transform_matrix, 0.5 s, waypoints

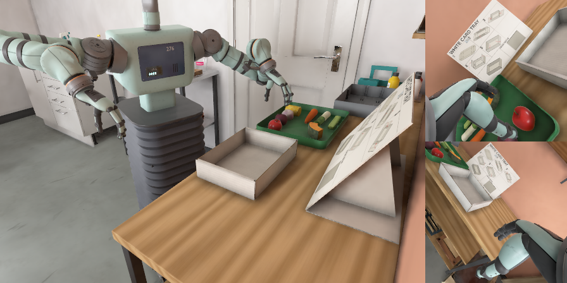R 424 -300 1039, 0 0 -100, 87 50 0, 65, tips 13 0 105, 18 77 106, 4 78 105. L 421 300 991, 0 -1 -100, -97 -26 0, 72, tips 13 3 105, 18 -81 105, 4 -81 106. Base. Camera 1101 -407 1315, -76 47 -45, 54 84 -4
right matrix: -0.498 0.867 -0.001 0.424 0.867 0.498 0.002 -0.300 0.002 0.000 -1.000 1.039; gripper: 0.065; thumb: 0.013 0.000 0.105; index: 0.018 0.077 0.106; middle: 0.004 0.078 0.105
left matrix: 0.256 -0.967 -0.003 0.421 -0.967 -0.256 -0.007 0.300 0.006 0.004 -1.000 0.991; gripper: 0.072; thumb: 0.013 0.003 0.105; index: 0.018 -0.081 0.105; middle: 0.004 -0.081 0.106
base: 0.000 0.000 0.000

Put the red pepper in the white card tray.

right matrix: -0.498 0.867 -0.001 0.424 0.867 0.498 0.003 -0.300 0.003 0.000 -1.000 1.039; gripper: 0.066; index: 0.018 0.078 0.106; middle: 0.003 0.079 0.106
left matrix: 0.256 -0.967 -0.001 0.422 -0.967 -0.256 -0.001 0.297 0.001 0.001 -1.000 0.891; gripper: 0.071; middle: 0.004 -0.081 0.105
